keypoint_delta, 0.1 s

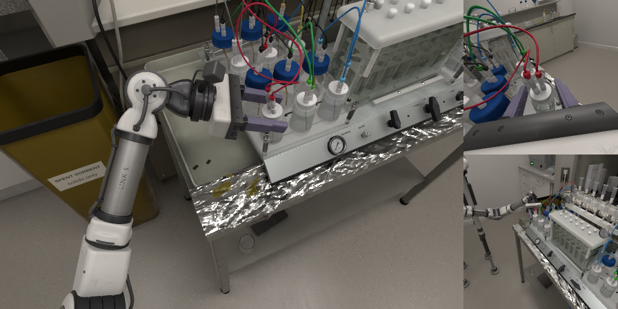R 78 379 348, 96 26 5, 5 1 -100, 54. Camera 1283, -1 83 56, 100 1 0

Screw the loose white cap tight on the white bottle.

R500498492494500515504500516
